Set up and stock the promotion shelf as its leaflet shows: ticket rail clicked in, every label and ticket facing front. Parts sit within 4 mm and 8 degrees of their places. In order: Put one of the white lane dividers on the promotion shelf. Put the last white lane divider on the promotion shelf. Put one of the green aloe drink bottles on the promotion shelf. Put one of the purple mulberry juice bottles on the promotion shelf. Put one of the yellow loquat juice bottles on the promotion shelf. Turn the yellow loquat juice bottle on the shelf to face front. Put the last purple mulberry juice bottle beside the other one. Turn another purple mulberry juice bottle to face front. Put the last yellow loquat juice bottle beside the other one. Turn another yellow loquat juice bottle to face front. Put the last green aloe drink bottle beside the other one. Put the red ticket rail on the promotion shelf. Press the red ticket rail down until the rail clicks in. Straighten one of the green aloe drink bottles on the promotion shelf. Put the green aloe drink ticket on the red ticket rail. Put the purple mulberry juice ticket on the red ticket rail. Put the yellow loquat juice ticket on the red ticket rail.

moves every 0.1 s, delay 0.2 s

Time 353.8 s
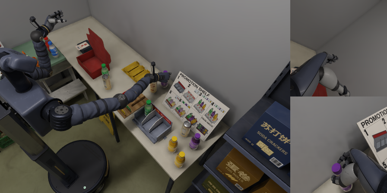C552 R537781522513557581599500484027t515518624i515576626m507544574r490540566l479539560e461737423 L361683559588495547547501412096t515512623i521394624m504394625r487393622l472396602e314765512

Rt500504500i500493500
Rt500504500i500496500
Rt500504500i500499499
Ri500493498
Rt500508498i501486497m500500498r500501498l500500498
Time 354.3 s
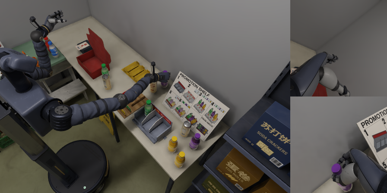C552 R537781522513557581599500484017t516523625i515568626m507544574r490540566l479539560e461737423 L361683559588495547547501412096t515512623i521394624m504394625r487393622l472396602e314765512

Rt501514496i503480495m500500497r500500497
Rt501517495i503481494m500500497r500500497l501500497
Rt501519495i503481494m500500497r500500497
Ri502482494m500500497r500500497l501501498
Rm500500497r500500497l500500498
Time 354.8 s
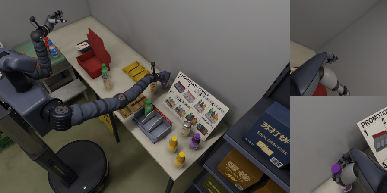C552 R537781522513557581599500484016t515524624i516565626m507544571r490540563l479539557e461737423 L361683559588495547547501412096t515512623i521394624m504394625r487393622l472396602e314765512

Rm500500497r500500497l500500498
hold
Rm500500497r500501497l500501498
R500497500
R500492500m500500497l500501498
R500484500
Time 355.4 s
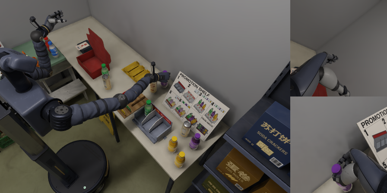C552 R537781522513557581599500484016t515524624i515565625m507544567r490540559l479540554e461737423 L361683559588495547547501412096t515512623i521394624m504394625r487393622l472396602e314765512

R499476500500501500500t503518496m500501498r499501499l500501498
R498466499500502500500e511485489
R499459498500503500500e512481489
R500452497500504500500t504519495r500501499e511479491
R499449497500505500500e509479493
